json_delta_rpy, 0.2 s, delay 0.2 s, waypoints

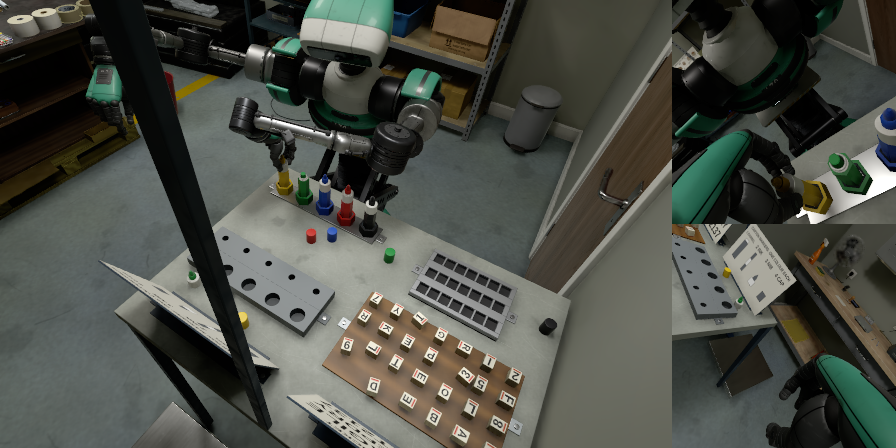R 548 -409 1061, 0 -1 -100, 90 43 0, 17, tips 15 24 124, 15 69 125, 6 43 74, -10 40 66, -22 39 60. L 399 -59 965, 0 -1 -100, 100 -6 0, 19, tips 19 -29 124, 24 -63 125, 6 -63 124, -10 -42 56, -22 -42 51. Base. Camera 1084 398 1639, -61 -26 -75, -43 90 3

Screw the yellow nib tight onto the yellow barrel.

{"right": {"position": {"x": -0.3, "y": 0.7, "z": 0.6}, "rotation": {"roll": 0.4, "pitch": -0.1, "yaw": -0.3}, "thumb": {"thumb_x": 0.2, "thumb_y": -0.3, "thumb_z": 0.0}, "index": {"index_x": -0.1, "index_y": -0.2, "index_z": -0.1}, "middle": {"middle_x": 0.3, "middle_y": 0.1, "middle_z": 0.3}, "ring": {"ring_x": -0.1, "ring_y": 0.2, "ring_z": -0.5}, "little": {"little_x": 0.2, "little_y": 0.0, "little_z": 0.0}}, "left": {"rotation": {"roll": 0.7, "pitch": 0.2, "yaw": -21.4}, "grip": 0.04, "thumb": {"thumb_x": -4.1, "thumb_y": -27.0, "thumb_z": -10.0}, "index": {"index_x": -2.3, "index_y": 14.1, "index_z": -5.0}, "middle": {"middle_x": 0.2, "middle_y": 11.3, "middle_z": -4.6}, "ring": {"ring_x": -0.2, "ring_y": -0.2, "ring_z": -0.2}, "little": {"little_x": 0.4, "little_y": 0.0, "little_z": -0.1}}, "base": {"forward": -0.2, "left": 0.6, "turn_left": 0.0}}
